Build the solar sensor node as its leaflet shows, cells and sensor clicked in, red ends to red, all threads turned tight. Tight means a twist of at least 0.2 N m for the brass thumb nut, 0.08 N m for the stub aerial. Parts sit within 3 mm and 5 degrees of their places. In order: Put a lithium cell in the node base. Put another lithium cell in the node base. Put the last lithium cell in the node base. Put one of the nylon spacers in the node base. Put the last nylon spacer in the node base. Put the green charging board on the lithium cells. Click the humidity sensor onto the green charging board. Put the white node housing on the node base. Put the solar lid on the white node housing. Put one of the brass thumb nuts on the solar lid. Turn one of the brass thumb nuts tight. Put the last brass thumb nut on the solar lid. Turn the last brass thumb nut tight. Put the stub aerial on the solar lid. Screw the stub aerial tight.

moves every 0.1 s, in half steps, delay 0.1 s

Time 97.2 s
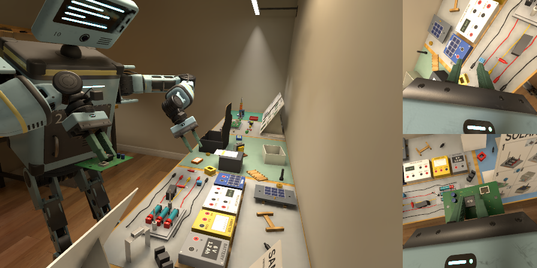C517 R443566390556579473472488405023e360546351 L498587477552579468415551487035e480526569

R549574558507500495500
R549572558509498494500e537542535
R548574556509498494500
R548572554507498495500
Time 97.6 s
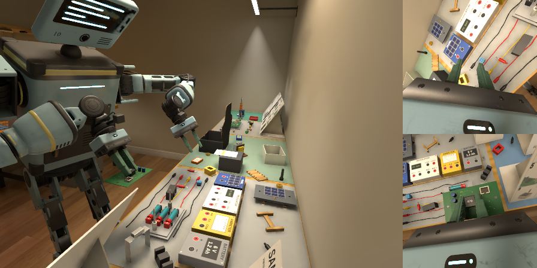C517 R453582403559578478472494404023e370556359 L498587477552579468415551487035e479526569

R544570551507500495500 L500500500
R537566543505500496500
R521556526
R508540510501498497500
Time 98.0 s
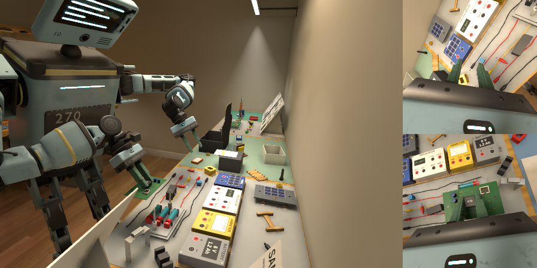C517 R462597413561577481472498404023e376566367 L498587477552579468415551487035e479526569

R501520502
hold
hold
hold
hold
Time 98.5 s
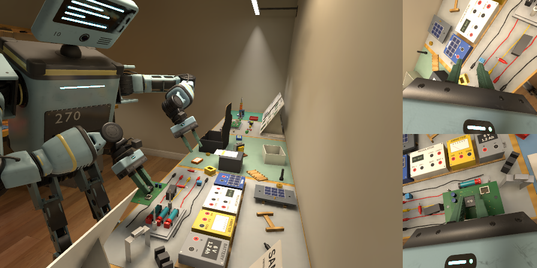C517 R462601414562576482473499404023e375569369 L498587477552579468415551487035e479526569

hold
R502498499
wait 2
R500500500
hold
R507502497
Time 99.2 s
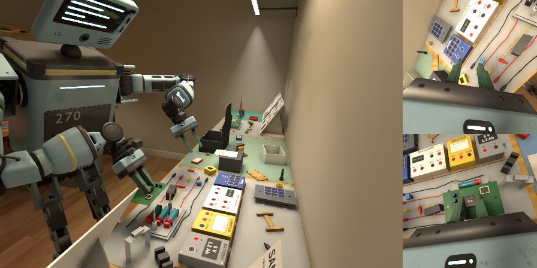C517 R463601414562576482473499404023e375568369 L498587477552579468415551487035e479526569

R521504494
R536504492
R545506489
R543506489
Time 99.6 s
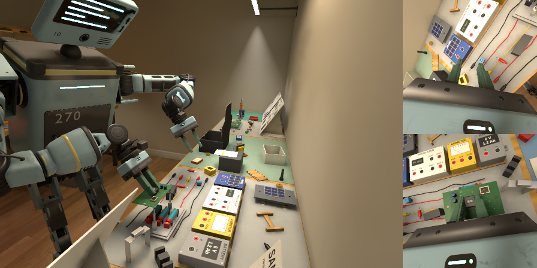C517 R470602412562576482473499404023e379568371 L498587477552579468415551487035e479526569

R534504493500500500500e521490509
R521504494
R509506496
R500510500
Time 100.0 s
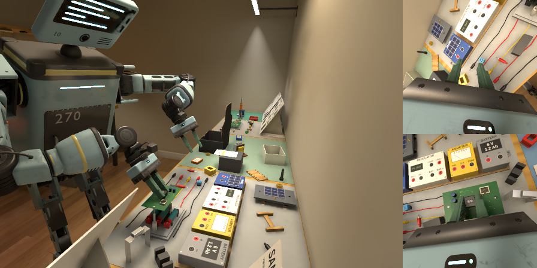C517 R475603410562576481473499404023e381567372 L498587477552579468415551487035e480526569

R498514501
R500514500
R500512500
R500508500
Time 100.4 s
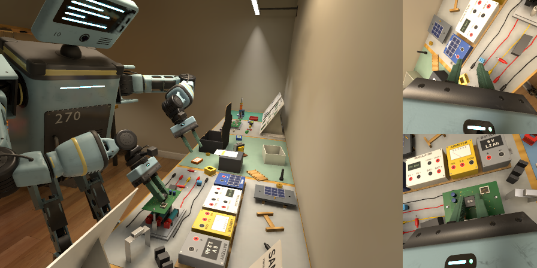C517 R475606411562576481473499404023e381568372 L498587477552579468415551487035e479526569

hold
hold
hold
R500506500
R500514500
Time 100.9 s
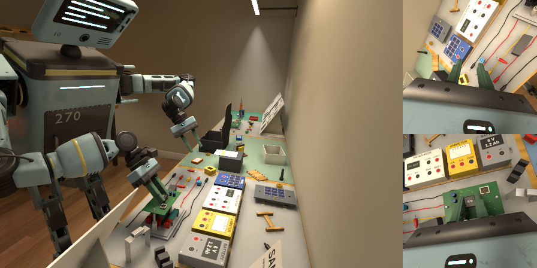C517 R475607411562576482473499404023e381568372 L498587477552579468415551487035e479526569

R498516501
R498512501
R500508500
hold
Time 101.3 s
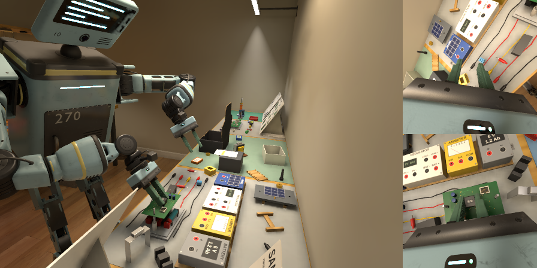C517 R474610411562576482473499404023e380570373 L498587477552579468415551487035e479526569

hold
hold
R500516500
R500532500
R500536500
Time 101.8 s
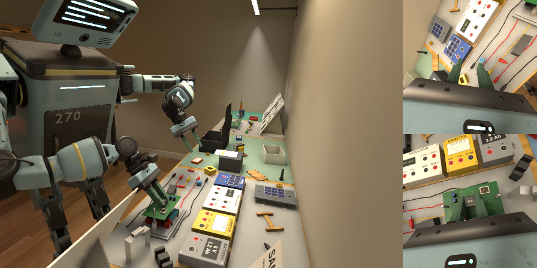C517 R474612411562576482473499404023e380570373 L498587477552579468415551487035e479526569

R500528500
R500516500
hold
R500504500
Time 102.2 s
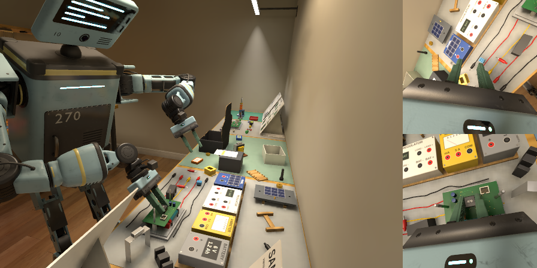C517 R475616411562576482473499404023e379573375 L498587477552579468415551487035e479526569

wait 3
R499502498501500502510
R499502498501500502504
hold
hold
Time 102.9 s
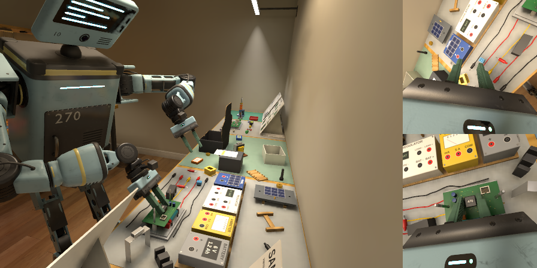C517 R474616411562577482473499404032e379573375 L498587477552579468415551487035e479526569

R500502500
hold
hold
R500484500
R500462500
